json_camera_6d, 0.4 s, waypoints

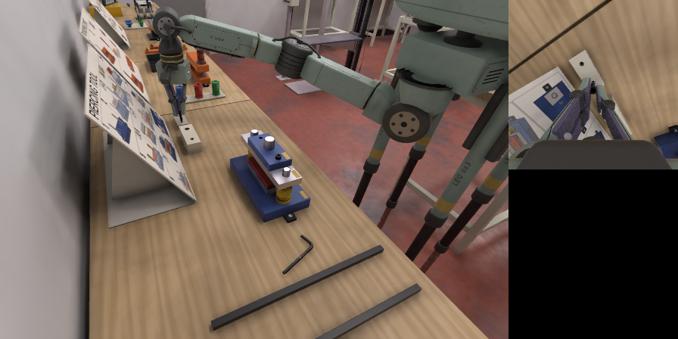R -237 -194 867, -4 76 64, 99 9 -5, 9. Base. Camera 477, 3 -77 -64
{"arm": {"position": [-0.237, -0.194, 0.867], "rotation": [0.093, -0.638, 0.764, 0.995, 0.088, -0.048], "gripper": 0.009}, "base": [0.000, 0.000, 0.000]}

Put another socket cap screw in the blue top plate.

{"arm": {"position": [-0.210, -0.205, 0.825], "rotation": [-0.171, -0.638, 0.750, 0.985, -0.088, 0.149], "gripper": 0.000}, "base": [0.000, 0.000, 0.000]}
